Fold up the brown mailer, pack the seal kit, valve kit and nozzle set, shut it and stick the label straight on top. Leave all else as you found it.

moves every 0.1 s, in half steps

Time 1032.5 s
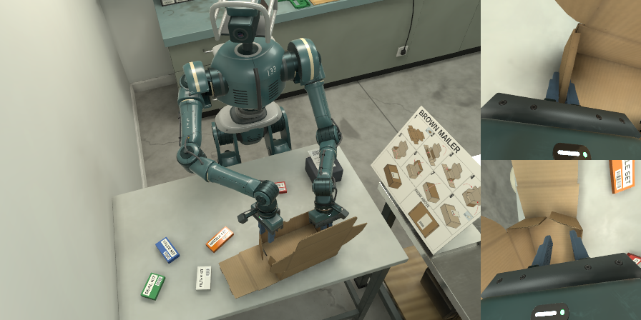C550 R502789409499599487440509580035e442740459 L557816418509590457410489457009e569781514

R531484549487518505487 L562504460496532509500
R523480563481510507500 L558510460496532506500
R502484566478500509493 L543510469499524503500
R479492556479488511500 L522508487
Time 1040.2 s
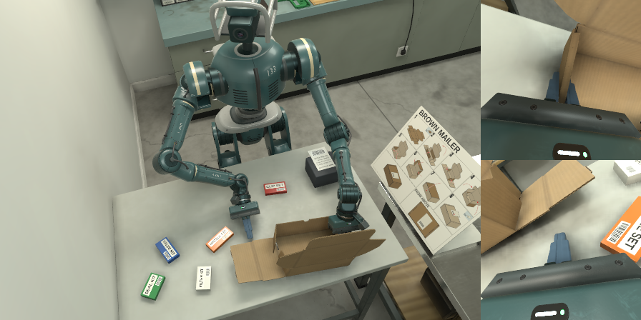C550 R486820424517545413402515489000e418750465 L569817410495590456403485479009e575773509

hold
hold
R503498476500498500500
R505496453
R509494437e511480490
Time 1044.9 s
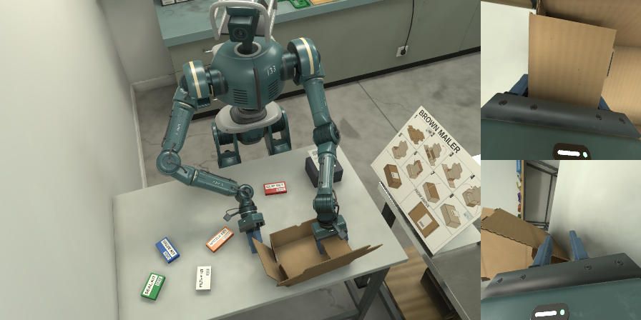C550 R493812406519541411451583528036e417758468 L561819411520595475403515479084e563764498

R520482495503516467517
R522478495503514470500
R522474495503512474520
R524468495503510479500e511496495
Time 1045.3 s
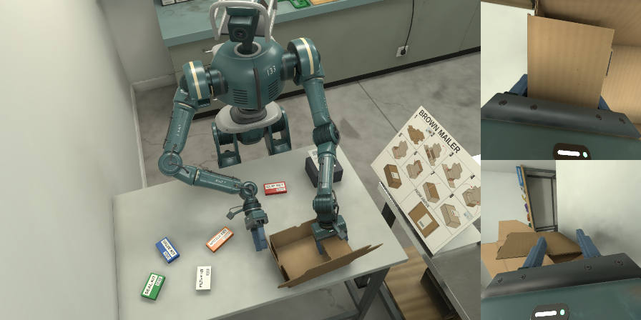C550 R497807406519539410473590533063e418760469 L561819411521595475404515478084e563764498

R525466496502508481520e512492492
R527462495501506484500
R528464497502504490513
R535474498500498504500
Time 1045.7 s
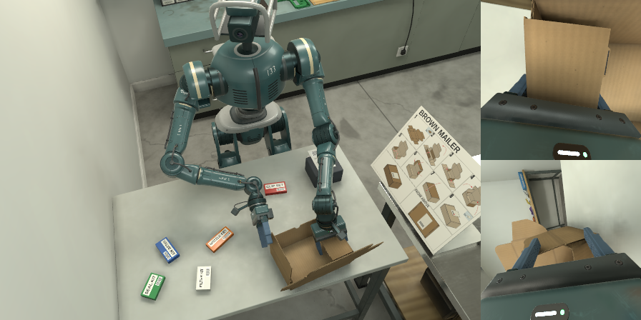C550 R502800406519538409483592535085e421759468 L561819410521595475404516478084e562764498

R540488500498492519503
R537496502497488529500
R536500504498484532500
R534502505499482534500
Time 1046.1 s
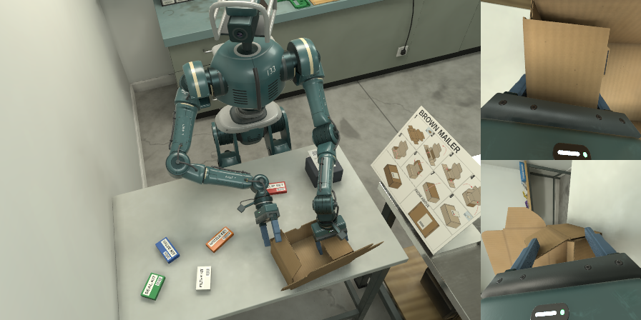C550 R507799407517539410464588532089e427757465 L561819411521595475404515478084e562764498

R534504505499480534496 L502536513
R533506503503480532500
R534508501505480533495e529472486
R530512498507478532500
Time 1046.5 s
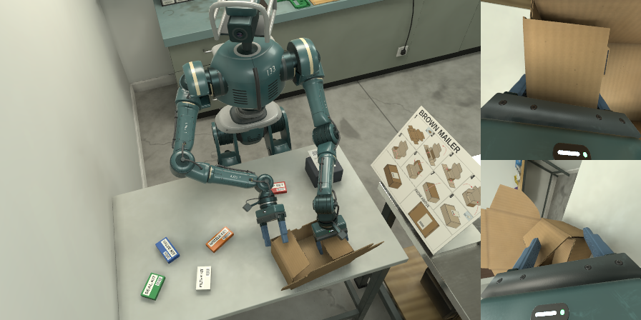C550 R510801407515546413437572527084e431752463 L562819411521595475404515478084e563764498

R530512496509478531494
R524514495511478530500
R523514493513476529493
R521516489513476529500
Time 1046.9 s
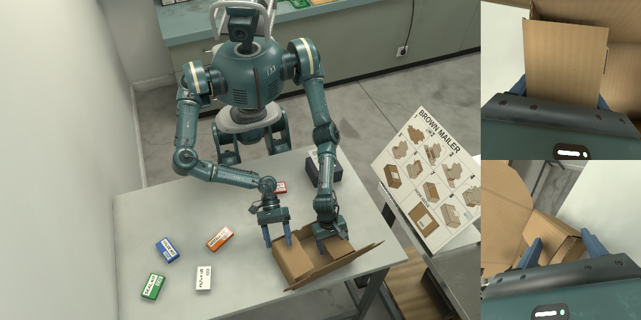C550 R512803406515556418420556524075e435747461 L562819411521594475404516477084e563764498

R521514487514476527492
R520516486514474527500
R520516486514472529491
R519518484514472529500
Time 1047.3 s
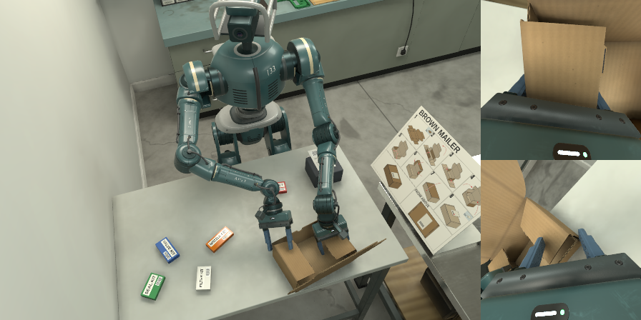C550 R513805404513569428407533514065e438742459 L563819411522594475405516475085e563764498

R519520484514472527489
R519528484514470527500
R516534483514470529484
R512542480517470529500
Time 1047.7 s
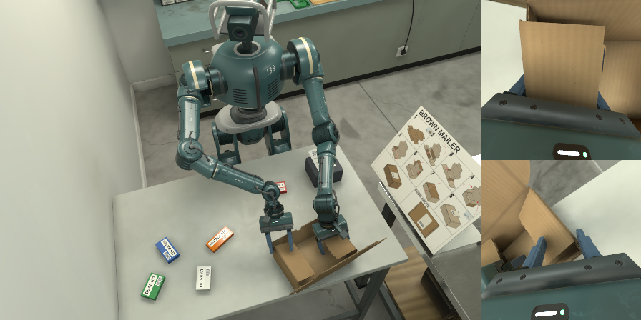C550 R514804402514575436402519500059e441737458 L563819411523594475405516474085e562763498

R506550477520472530474
R498560474520474530500
R491568473521480528465
R483572471517488525500
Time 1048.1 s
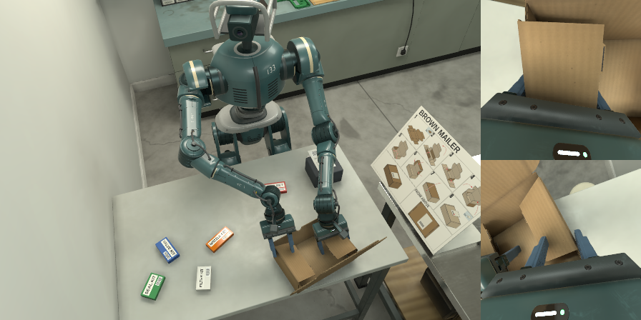C550 R516804400517585450402508479051e443735458 L563819411522594475405516475086e562763497

R476576470513496521462
R471576470507502519500
R469576471503506519460
R469576471501508520460
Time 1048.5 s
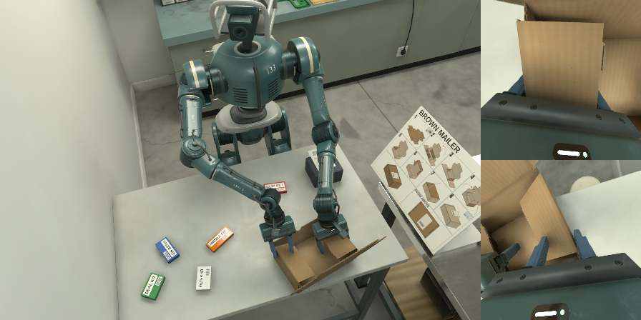C550 R516805399518587455403508476049e444735458 L563819411522594476404516475086e562763497

R469574471498508519460
hold
hold
hold
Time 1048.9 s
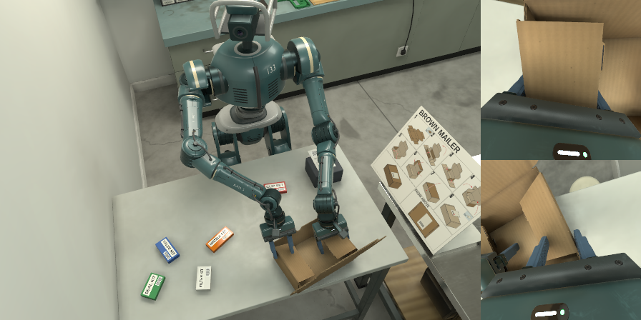C550 R516805399518588455403507475049e445735458 L563819411522594476404516475086e562763497

R470574472499510516500
hold
hold
hold
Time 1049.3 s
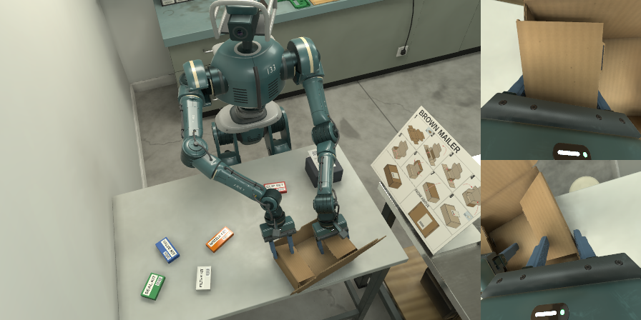C550 R516805399517588455403506475049e445735458 L563819411522594476404516475086e562763497

hold
hold
hold
hold
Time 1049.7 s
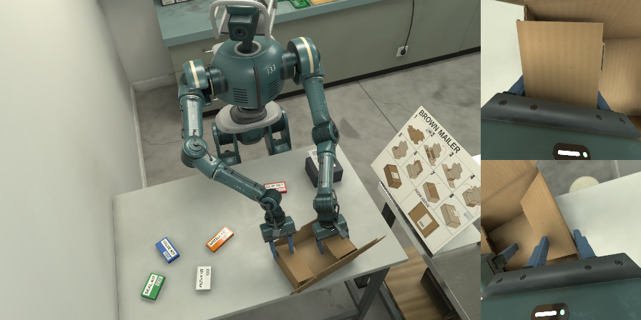C550 R516805399517588455403506475049e445735458 L563819411522594476404516475086e562763497

hold
hold
hold
hold
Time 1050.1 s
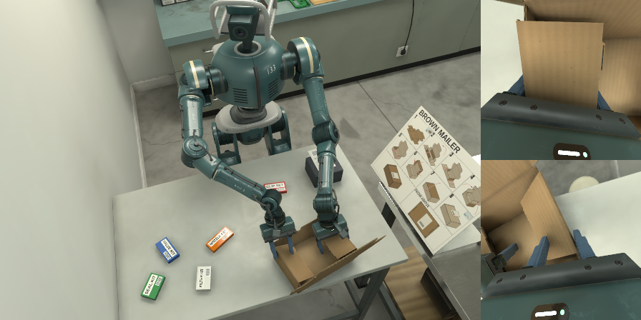C550 R516805399517588455403506475048e445735458 L563819411522594476404516475086e562763498

hold
hold
hold
hold
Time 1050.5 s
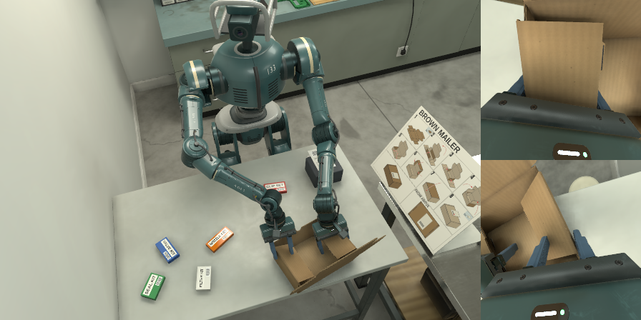C550 R516805399517588455403506475048e445735458 L563819411522594476404516475086e562763498

hold
hold
hold
hold
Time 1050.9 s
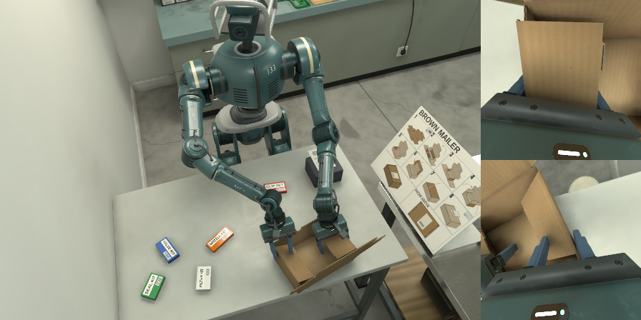C550 R516806399517588455403505475047e445736458 L563819411522594476404516475086e562763498

R471566474
hold
hold
hold
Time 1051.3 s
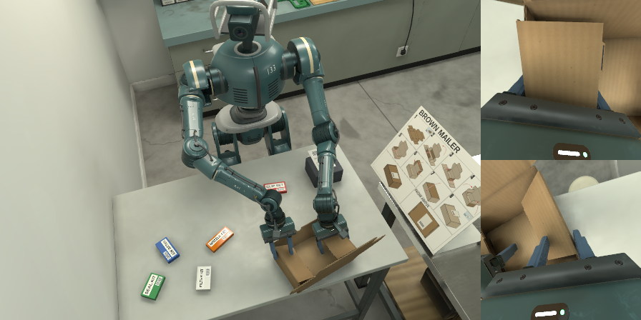C550 R516806399516588455403505475047e446736458 L563819411522594476404516475086e562763498

hold
hold
hold
hold
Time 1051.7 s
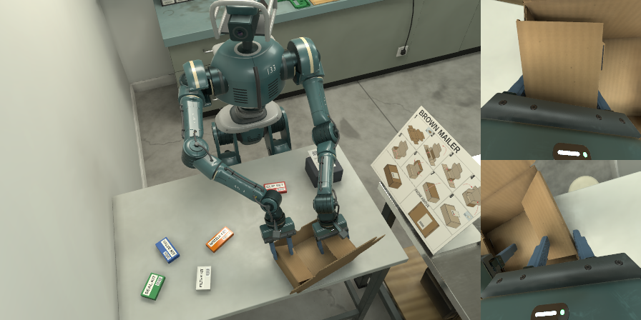C550 R516806399516588455403505475046e446736458 L563819411522594476404516475086e562763498

hold
hold
hold
hold
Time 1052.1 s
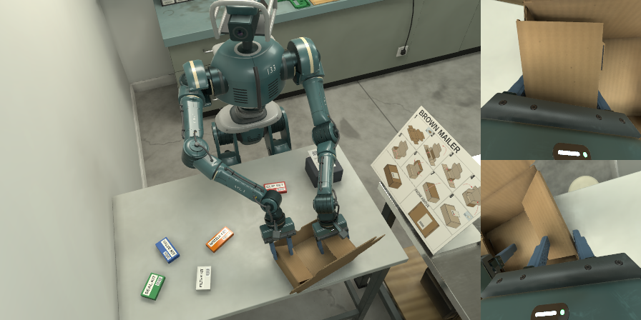C550 R516806399516588456403505475046e446736458 L563819411522594476404516475086e562763498

hold
hold
hold
hold
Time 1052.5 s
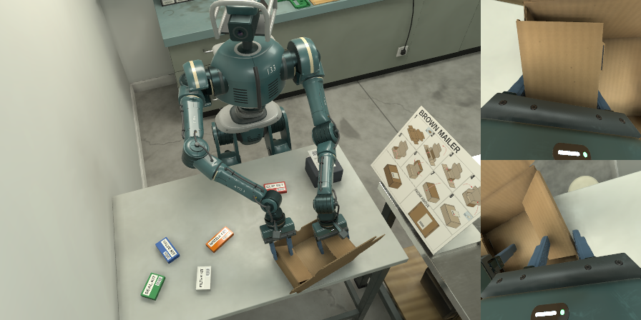C550 R515806399516588455403505475045e446736458 L563819411522594476404516475086e562763498

hold
hold
hold
hold
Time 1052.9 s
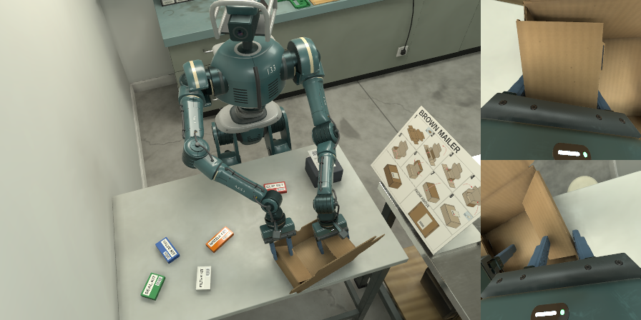C550 R515806399516588455403505476045e446736458 L563819411522594476404516475086e562763498

hold
hold
hold
hold
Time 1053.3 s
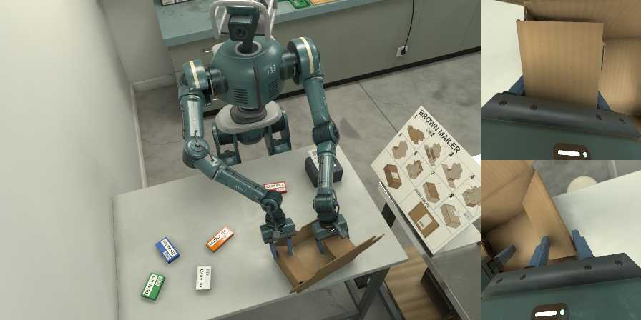C550 R515806399515588455403504476044e446736458 L563819411522594476404516475086e562763498

hold
R474558480501506511500
R474558480504506512500
R474558480505506511500
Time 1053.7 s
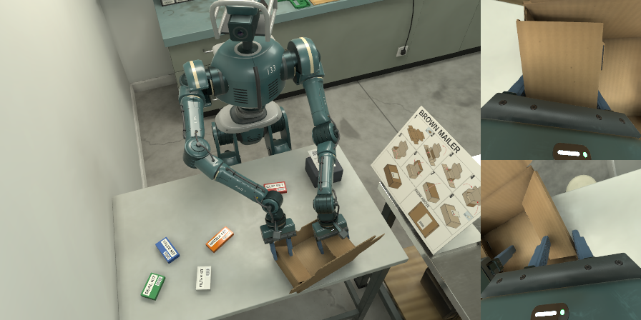C550 R515807399514589456403504477044e447736458 L563819411522594476404516475086e562764498

R475558481508504512500
R473556482511504512500
R474556484513504513500
R474554484514502515500
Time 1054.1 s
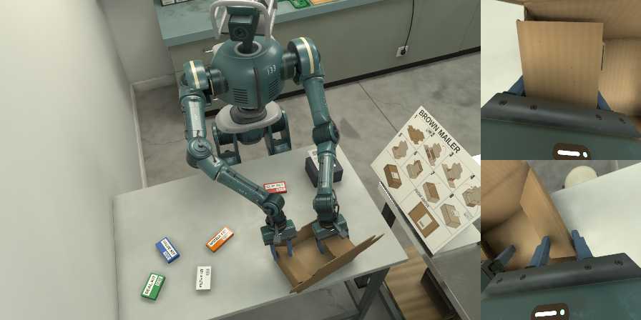C550 R515807399512592464402505479043e449737459 L563819412522594476405516475086e562764498

R475552486514502515500
hold
hold
hold
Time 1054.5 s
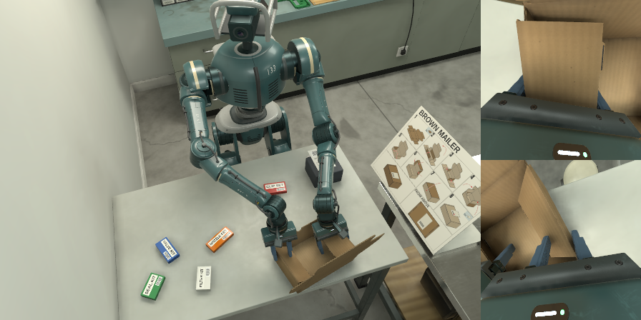C550 R515807399511594468402505479042e452737459 L563819412522594476405516475086e562764498

R474550488506500512500
R475548490512500514500
R473548491514502515500
R474546493514500515500
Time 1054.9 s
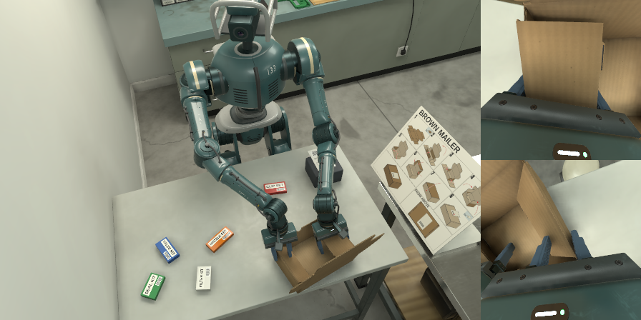C550 R515808399511596474402505479040e455738460 L563819412522594476405516475086e562764498

hold
hold
hold
R482528496
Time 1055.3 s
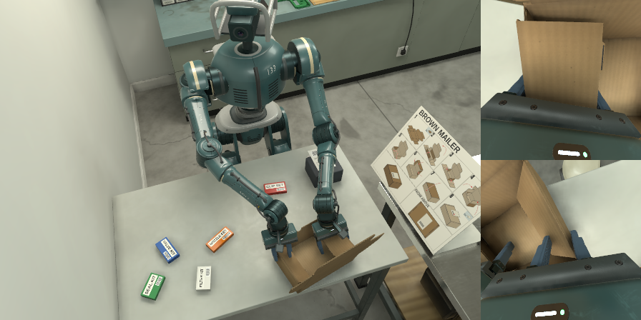C550 R515808398510597477403505478039e457739461 L562819412522594476405516475086e562764498

R490514498
R492512497
R494510496
hold
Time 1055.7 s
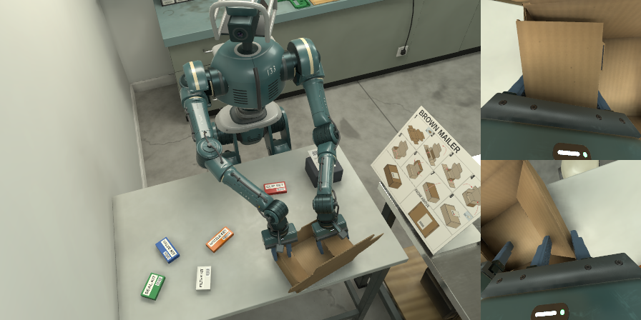C550 R515808399509597478403504478038e457738461 L562819411522594476404516476086e563764498

hold
R491512505e506490499
R489512514
R489512523
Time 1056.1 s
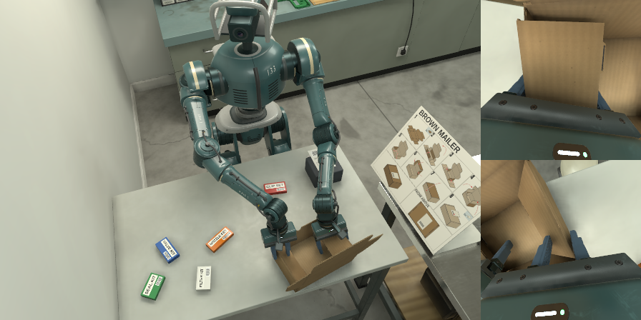C550 R514808400508597477402503478036e455737460 L562819411522595476404516478086e563764498

R490512530502504508490
R495512534503502510490
R497514535505500509490
R502514535
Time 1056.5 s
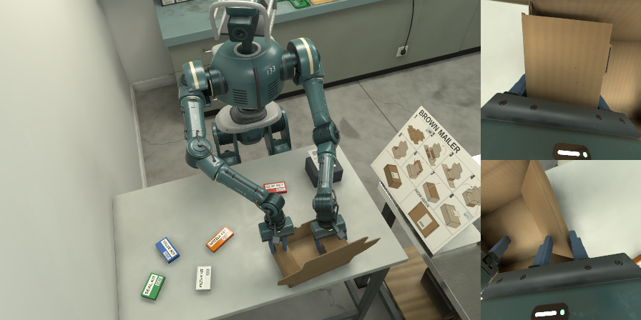C550 R512807406507597477402503480033e449735459 L561819412519595477403515481084e563764498

R505514531
R506516521503498505490
R503506487502500499490 L503504496500500500500
R504506485502500499490
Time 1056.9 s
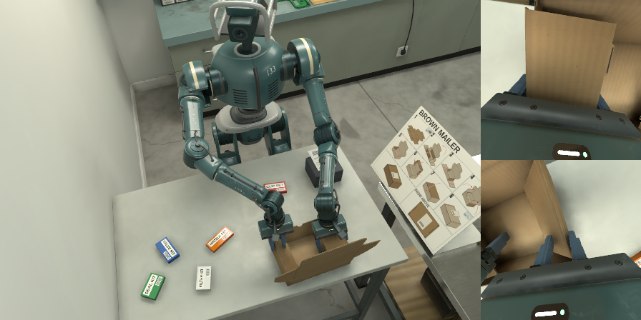C550 R512807407508597477402503480030e447735458 L561819412518595476403514481085e564765499

R502506490499500503490 L498506496
R499506503500500504490
R501506502500500504490
hold
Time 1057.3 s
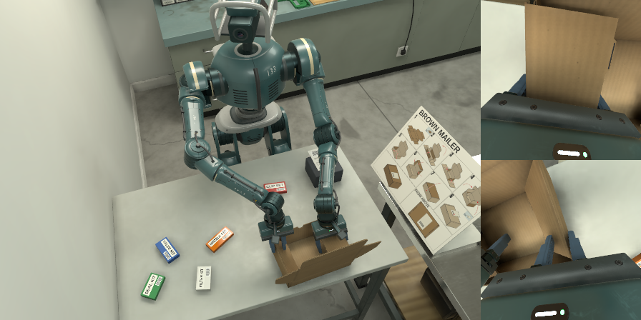C550 R512807406508597477402503480029e447735458 L561819412519595477403514481085e563765499

hold
R503512514499500507500
R505518527501500511500
R504520525503498510500
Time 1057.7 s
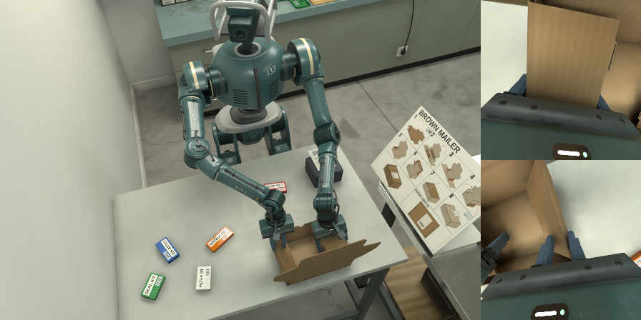C550 R512807408506597476402501481028e448734458 L561819412519595476403515481085e563765499

hold
R501520511
hold
R503520510504498507518
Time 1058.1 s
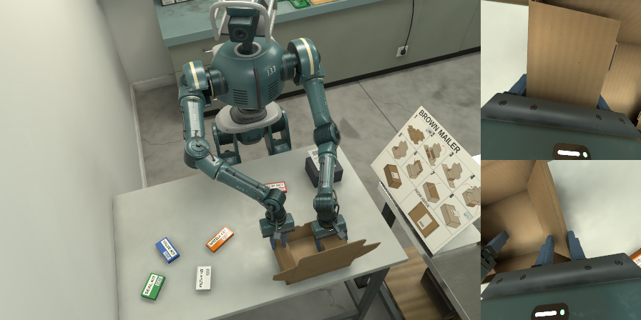C550 R512807408505597476402500480028e448734458 L561819412519595477403515481085e563765499

R503514505
R502508499503498505500
R503496483496496502500
R508496471490492498500
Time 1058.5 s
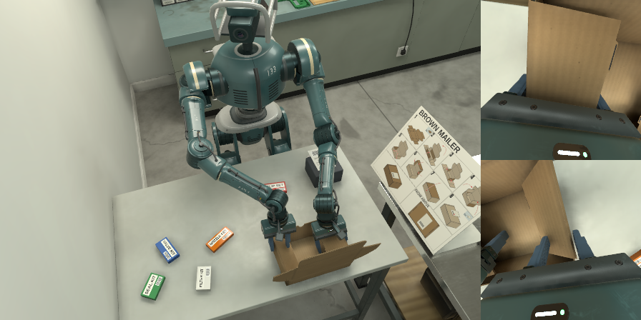C550 R513808408504597477402499479046e450735459 L561819412519595476403514481085e563765499

R514500461487490497500 L503506501
R516504456486494498500
R519510457485496496500
R519518461482498496487
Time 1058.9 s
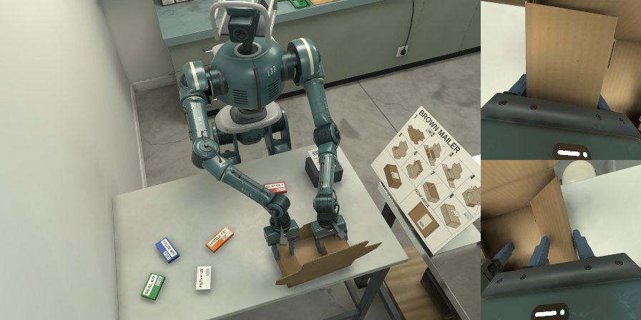C550 R517808399508594466404499474047e454736460 L561819412519595476403514481086e563765499

R508528471482500496500
R497538481482500496490
R489546488486500498490
R482552487492502502490e496518502
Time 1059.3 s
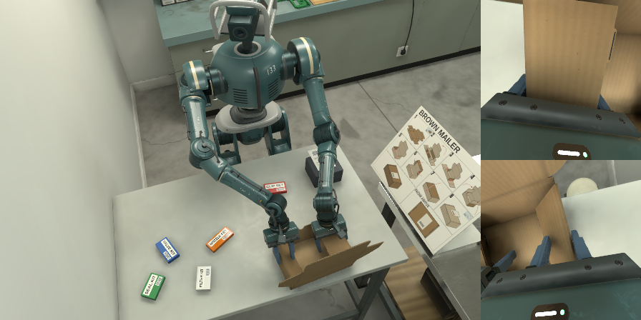C550 R517808396514588455404501472040e452737459 L561819412519595476403515481086e563765499

R478552487497504504490e499516503
R472552485e504518503
R470552486
hold
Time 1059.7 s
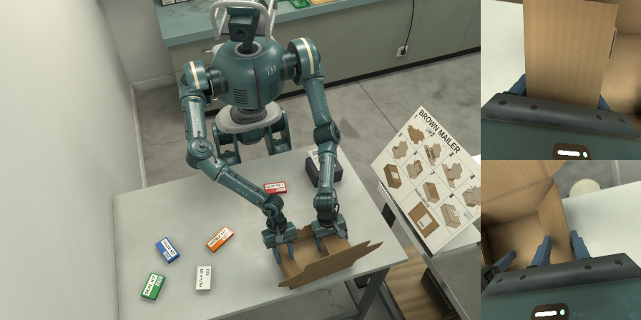C550 R517809396517588455404503471038e449737459 L561819413519595476403514481086e563765499

R473550487502506513490
R474548488505506513500 L499508494502500499500
R473548491507506514500
R474546493510506515500
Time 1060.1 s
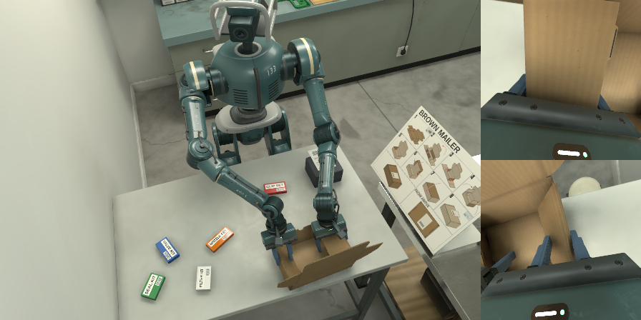C550 R516809395516589457404504472037e449737459 L561819412519595476403515481085e563765499

R475544495513504518500
R476544497513504518500 L500506496
R474542497515502517500
R475540499516502519500
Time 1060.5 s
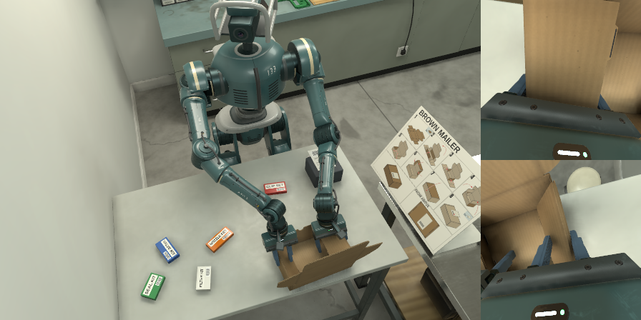C550 R516809395514593465404504473036e453738460 L561819412519595476403514481085e563765499

R476538501516502519500
R479536504516502519490
R480534505516500519500
R479534508515500517500
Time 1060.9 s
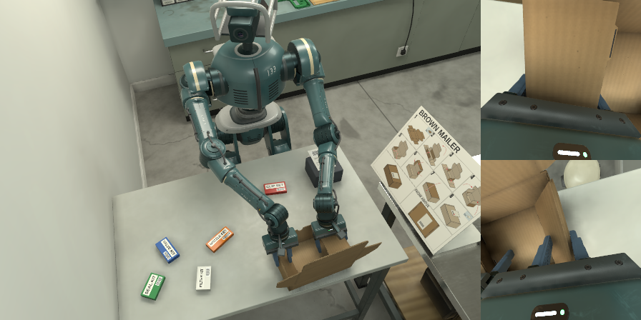C550 R515810395510596474403503474035e459740461 L561819412519595476403515481085e563765499

R479532508512500514500
hold
hold
hold
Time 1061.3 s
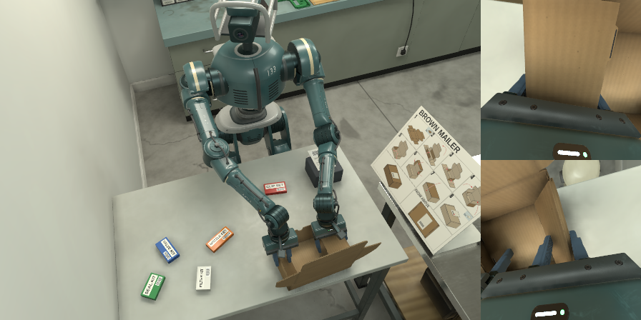C550 R515810395509597477403503474034e462740462 L561819412519595477403514481085e563765499

L503488496
L502474495500498500503
R485530505503500510490 L499472485493496504500
L495484476486492507500
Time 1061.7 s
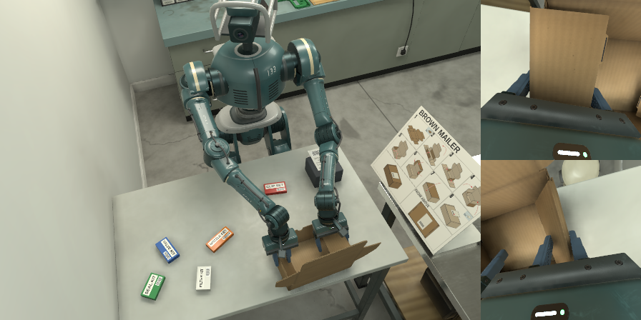C550 R515810395508597477404502474033e463740462 L561815411517595474403512479088e564765498

L494492470480490510500
L493492468479490513500
L494494470481490512500
L495494473484490508500
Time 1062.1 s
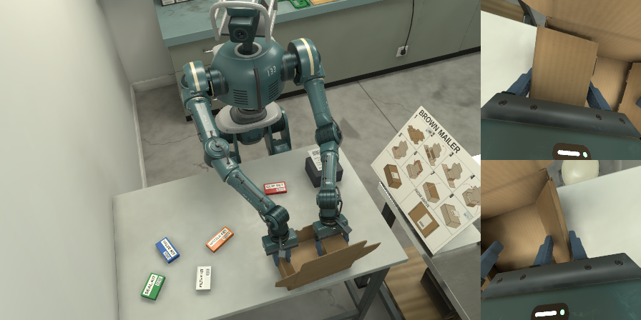C550 R514810395508597478404501473032e463740463 L559813405512592463404501471089e565766500

R487530505502502508490 L497498481489494505500
hold
R489528505
hold
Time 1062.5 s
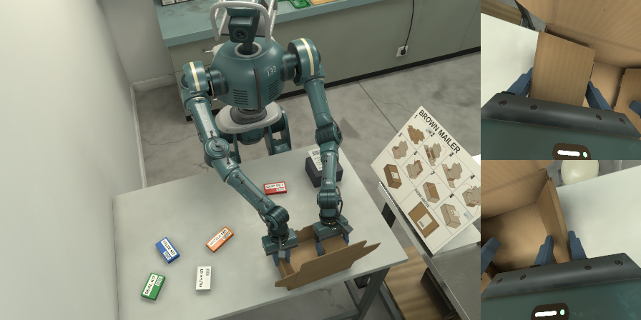C550 R514811395507597478404501474030e463740463 L559812403511590459405497469089e565766500

hold
hold
R491528505501500506490
hold
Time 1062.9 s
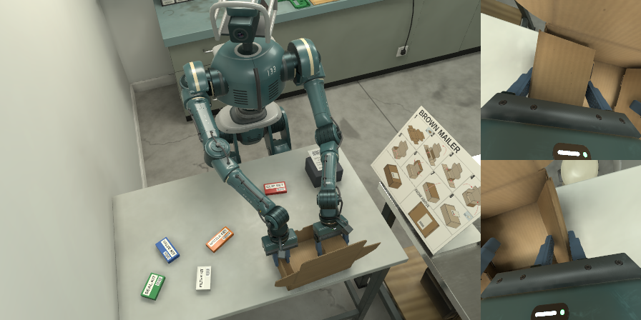C550 R514811395507597478404501473029e463740463 L559812403511590459405497469089e565766500

L499502498
hold
hold
R492526506
